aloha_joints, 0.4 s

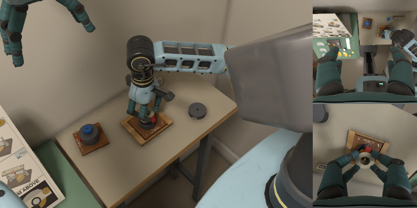R joints 61 26 -65 90 -117 100 125, 495 -97 70, 0 0 -100, -35 94 0, 25, tips 20 -20 130, 19 21 131, -19 21 130, -19 -20 131. L joints 132 14 -100 58 -55 111 -43, 486 86 446, 0 0 -100, 0 -100 0, 112, tips 19 66 131, 19 -66 131, -19 -66 131, -19 66 131. Torso joints 727. Base. Camera 46 187 765, 51 -36 -78, -62 -78 -4
[2.302, 0.242, -1.751, 1.017, -0.956, 1.939, -0.744, 1.00, 0.019, 0.066, 0.131, 0.019, -0.066, 0.131, -0.019, -0.066, 0.131, -0.019, 0.066, 0.131, 1.061, 0.448, -1.129, 1.564, -2.035, 1.748, 2.186, 0.22, 0.020, -0.020, 0.130, 0.019, 0.021, 0.131, -0.019, 0.021, 0.130, -0.019, -0.020, 0.131, 0.727, 0.000, 0.000, 0.000]

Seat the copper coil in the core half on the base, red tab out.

[2.302, 0.242, -1.751, 1.018, -0.956, 1.939, -0.744, 1.00, 0.019, 0.066, 0.131, 0.019, -0.066, 0.131, -0.019, -0.066, 0.131, -0.019, 0.066, 0.131, 1.057, 0.445, -1.135, 1.560, -2.044, 1.743, 2.193, 0.09, 0.019, -0.006, 0.125, 0.020, -0.003, 0.122, -0.018, -0.002, 0.121, -0.018, 0.002, 0.122, 0.727, 0.000, 0.000, 0.000]
